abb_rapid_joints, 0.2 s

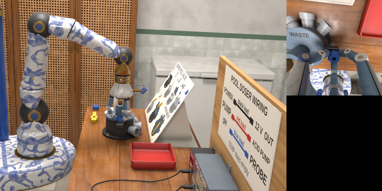R joints 6 -1 -8 116 0 65 118, 388 -81 946, 0 1 -100, -68 -74 0, 25, tips 0 -21 146, 17 10 146, -18 10 146. Torso joints 407. Camera -85 -1486 1507, 36 88 -30, 93 -36 6
MoveAbsJ [5.8,-0.9,-8.2,116.4,0.2,64.8,118.4], vmax, fine, tool0;
g_MoveTo 24.8;
Set_thumb [0.0,-21.1,145.7];
Set_index [16.8,9.7,146.1];
Set_middle [-18.1,9.9,146.3];
Set_torso [406.9];

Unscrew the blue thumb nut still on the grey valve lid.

MoveAbsJ [5.6,-1.1,-8.6,116.5,0.4,64.7,91.2], vmax, fine, tool0;
g_MoveTo 9.9;
Set_thumb [0.0,-9.2,140.9];
Set_index [1.9,1.0,138.3];
Set_middle [-1.2,2.0,138.4];
